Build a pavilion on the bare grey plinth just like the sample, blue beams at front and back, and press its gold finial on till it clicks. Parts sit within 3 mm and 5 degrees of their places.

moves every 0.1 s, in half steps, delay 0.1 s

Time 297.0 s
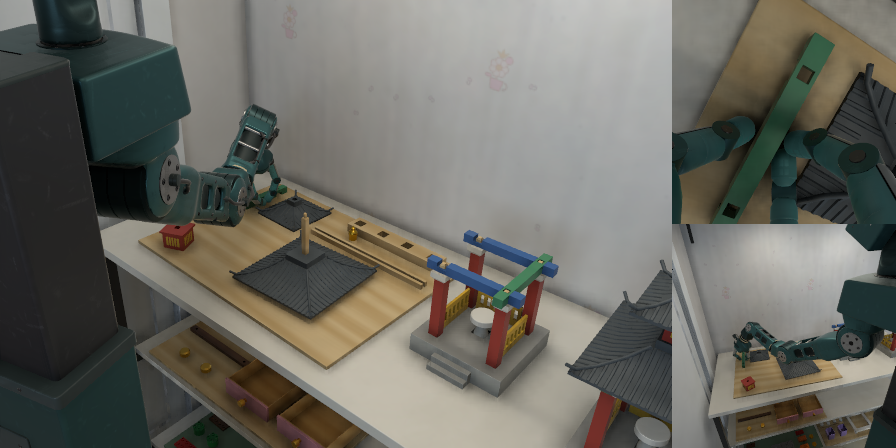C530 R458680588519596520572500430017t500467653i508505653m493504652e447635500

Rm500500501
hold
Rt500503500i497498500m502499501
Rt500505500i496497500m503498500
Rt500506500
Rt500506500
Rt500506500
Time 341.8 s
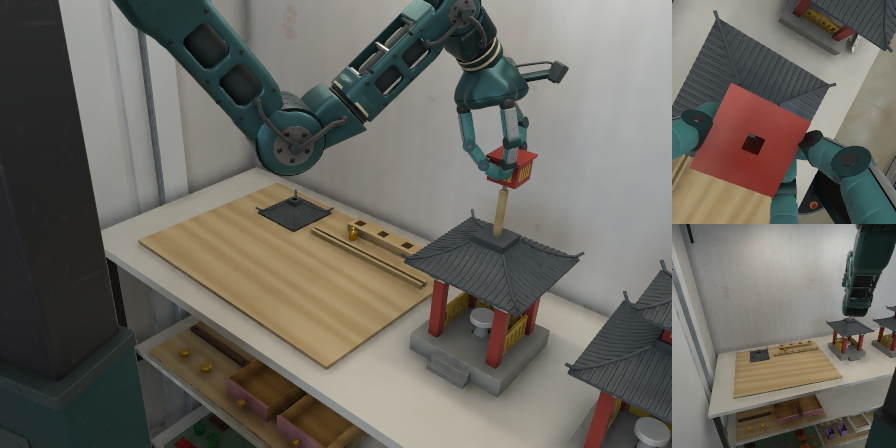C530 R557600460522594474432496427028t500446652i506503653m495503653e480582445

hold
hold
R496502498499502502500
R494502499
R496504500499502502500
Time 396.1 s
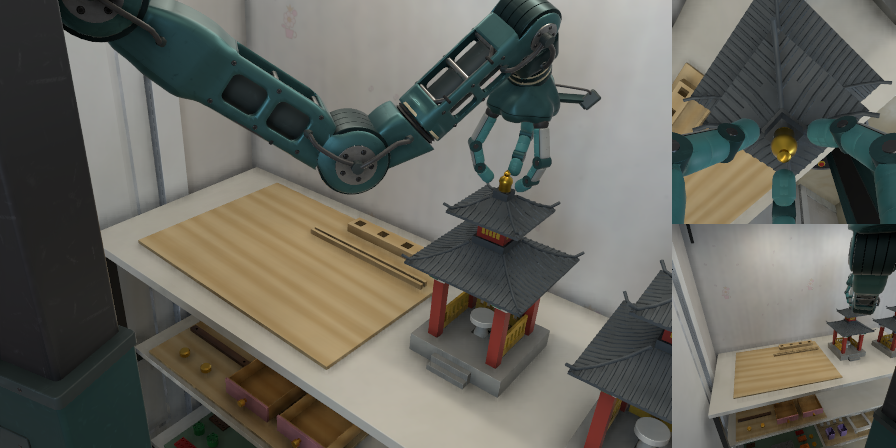C530 R561602464496600501446499416050t500466652i528516652m472516653e502584440

R487468500499496493500
R474480498496490485500
R461496498495482479500m498501500
R453508501493478474500
R449518504491476473500
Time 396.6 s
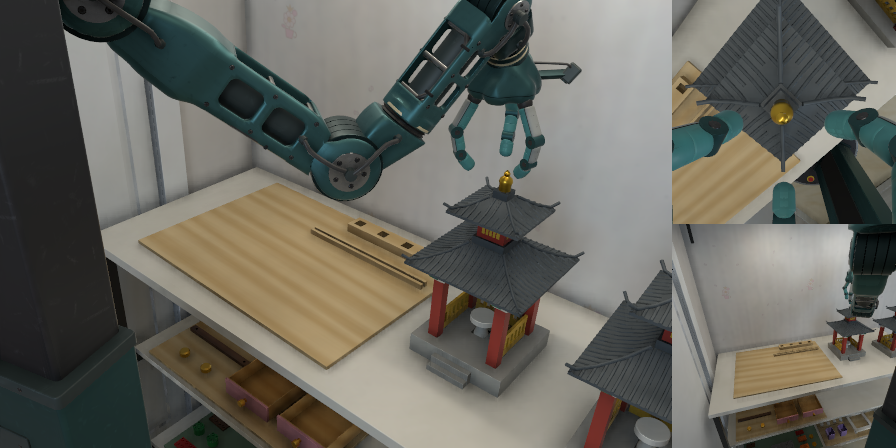C530 R554598464512599498457504410068t500458652i536521652m464521653e497591441

R448524505488476474500
R446528509487476478500
R447530512484474479500
R448532514483474480500
R448534519482472482500
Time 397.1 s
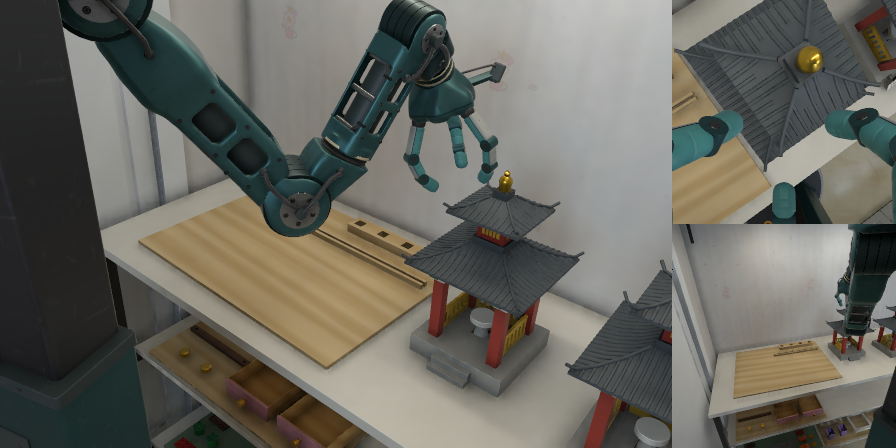C530 R540605466536593491480499402068t500458652i536521652m463521653e479605443

R448534523480472486500
R450534524479472487500
R451534527479472489500
R453534528479470492500
R453534528479470494500
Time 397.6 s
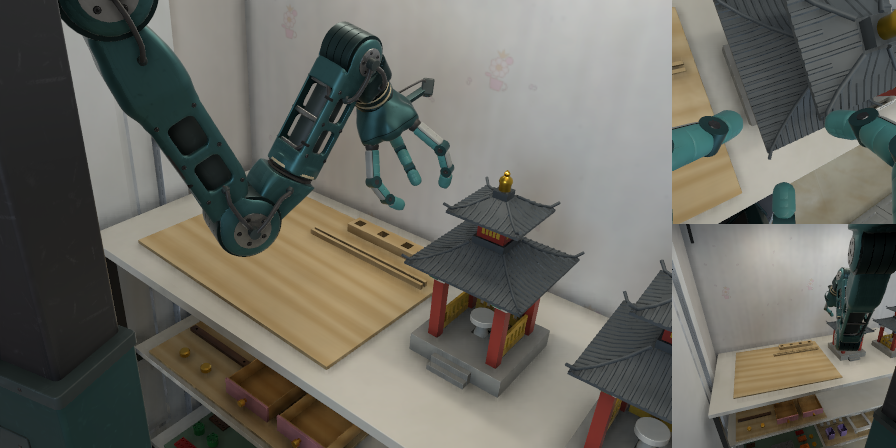C530 R527614473550586486506481402068t500458652i536521652m463521653e463613444

R454534529478472496500
R455534531478472496500
R457534532479470494500
R456536534479468494500
R458534535479470494500
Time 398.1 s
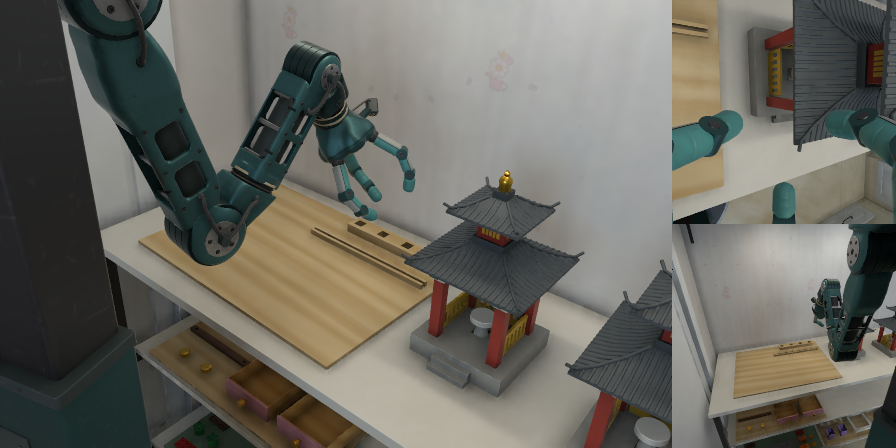C530 R516623480558580484528462412068t500458652i536521652m463521653e453616444

R462532537479470492500
R464532540482468491500
R465534543482468491500
R468534546482468491500
R470536550483470489500
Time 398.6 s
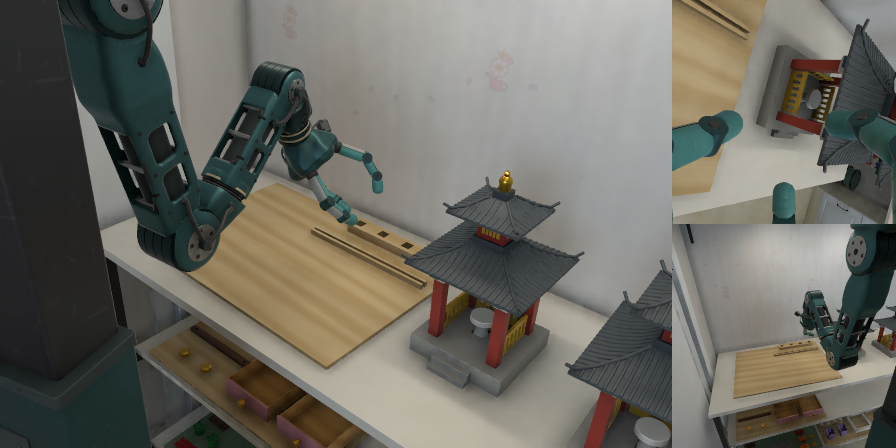C530 R506632493570571489548442435068t500458652i536521652m463521653e443618442

R472538551486470488500
R479538543489474490500
R487534531492482494500
R494522517
R497508505500496500500
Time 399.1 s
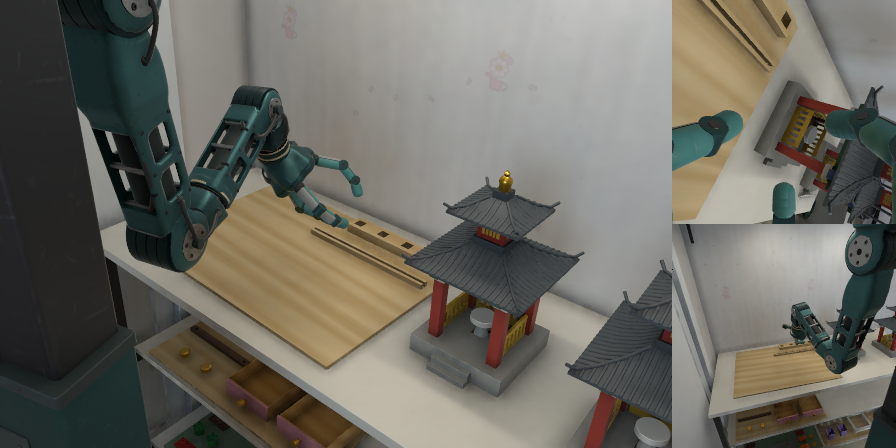C530 R501641503577564496554432451068t500458652i536521652m463521653e440618442

R500500500
hold
hold
hold
hold
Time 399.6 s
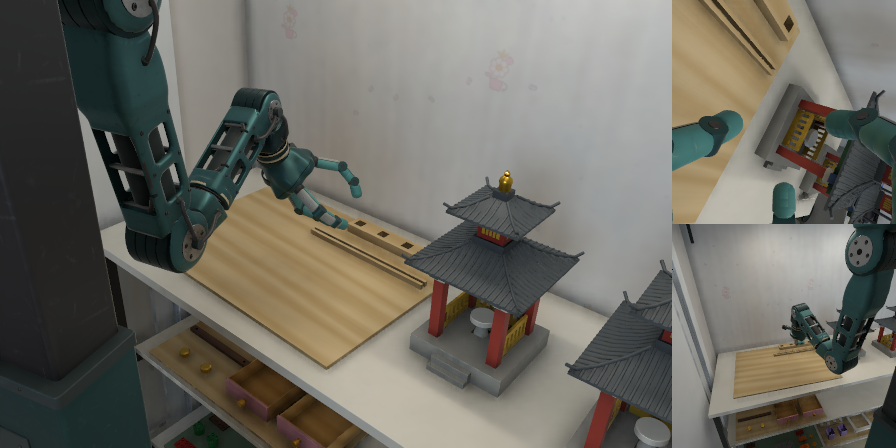C530 R501641503577564497555432451068t500458652i536521652m463521653e440618441

hold
hold
hold
hold
hold
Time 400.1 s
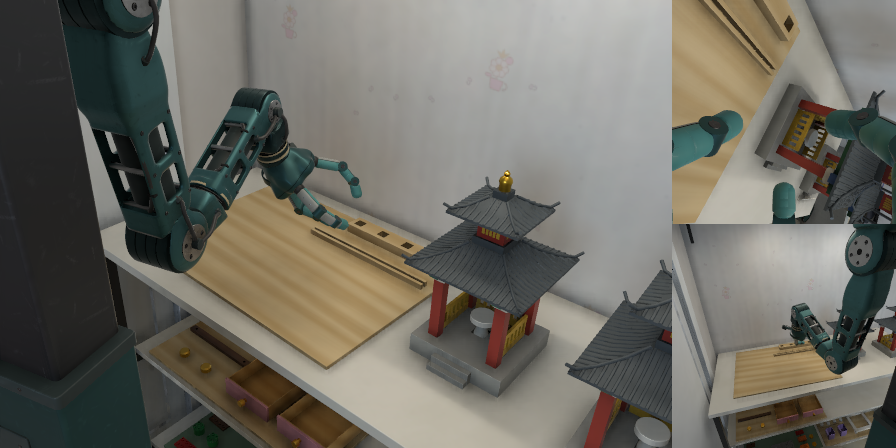C530 R501641503577564497555432451068t500458652i536521652m463521653e440618441

done
